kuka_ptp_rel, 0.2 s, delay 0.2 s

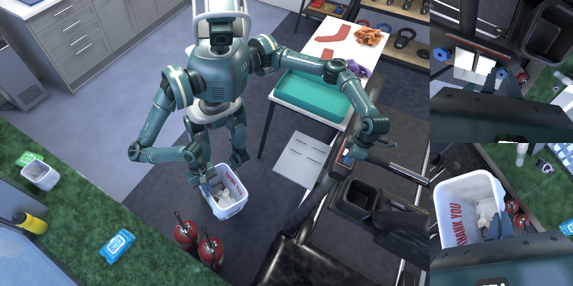R joints 21 48 -16 130 -136 99 35, 437 -271 1024, 47 4 -88, 8 -100 0, 5. L joints 102 28 -96 53 -82 96 61, 606 254 1136, 0 0 -100, 60 -80 0, 22. Torso joints 477. Base. Camera 807 -414 1990, -50 24 -83, 46 89 -2

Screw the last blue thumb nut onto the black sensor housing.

R: GRIP(4.4)
L: PTP_REL {A1 -0.41, A2 0.00, A3 0.92, A4 -0.10, A5 -0.66, A6 0.39, A7 -23.82}
L: GRIP(0.0)
